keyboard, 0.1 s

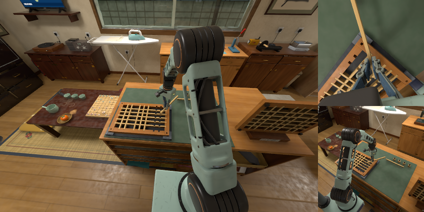R 53 598 538, -1 100 2, 78 2 -62, 9. Base. Head 5 48. Camera 695, 0 74 67, 100 0 0

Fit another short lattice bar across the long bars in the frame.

> a17 f1 s21 q7 x9
